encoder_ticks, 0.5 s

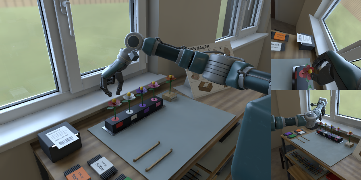R joints 85 4 -66 56 85 -74 -23, 643 141 984, -1 -4 -100, 33 94 -4, 16, tips 15 31 124, 24 62 125, 6 63 125, -10 41 66, -21 39 60. Torso joints 618. Base. Camera -43 375 1329, 82 -40 -42, -45 -89 -3
3020,2094,1296,2682,3015,1203,1789,16,15,31,124,24,62,125,6,63,125,-10,41,66,-21,39,60,618,0,0,2048

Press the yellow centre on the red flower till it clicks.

3020,2094,1296,2683,3014,1203,1789,38,65,89,86,27,137,104,5,142,113,-16,112,115,-34,81,100,618,0,0,2048
